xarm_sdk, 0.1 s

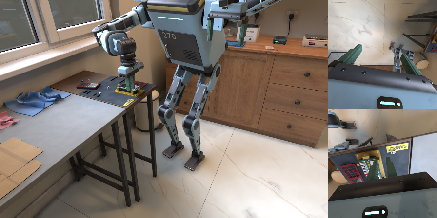R 472 -10 819, 0 0 -100, 97 25 0, 22. L 366 415 1094, 0 0 -100, 0 -100 0, 110. Base. Camera 1106 766 1288, -64 -56 -52, -65 76 -3
right.set_servo_cartesian([472.3, -10.4, 819.4, 179.8, -0.1, 104.5])
right.set_gripper_position(169)
left.set_servo_cartesian([365.6, 415.2, 1093.5, -179.9, 0.0, 0.0])
left.set_gripper_position(850)
base.move(0.0, 0.0, 0.0)

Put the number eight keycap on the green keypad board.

right.set_servo_cartesian([501.9, 0.3, 806.0, 179.8, -0.1, 105.5])
left.set_servo_cartesian([365.4, 415.0, 1093.6, -179.9, 0.0, 0.0])
base.move(-0.1, 0.0, 0.0)
